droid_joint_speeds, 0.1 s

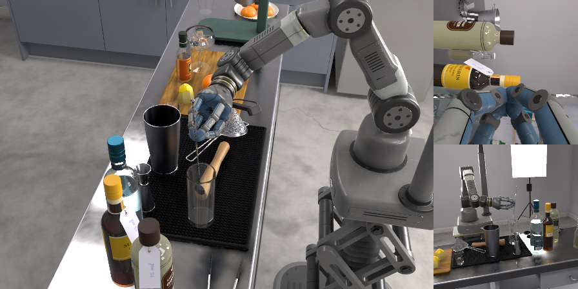R joints -7 26 104 96 71 -85, 444 266 271, 20 97 -13, 70 -5 71, 0, tips 0 -5 123, 6 0 123, 0 6 123, -6 0 123. Torso joints 296. Camera 287 1044 915, 11 -75 -65, -99 -17 2

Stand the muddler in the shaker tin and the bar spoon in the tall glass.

[-0.08, 0.21, 0.03, 0.02, -0.17, -0.27, 1.00, 0.000, 0.010, -0.018, -0.019, 0.000, -0.029, 0.000, -0.010, -0.020, 0.009, 0.000, -0.029, 0.000]
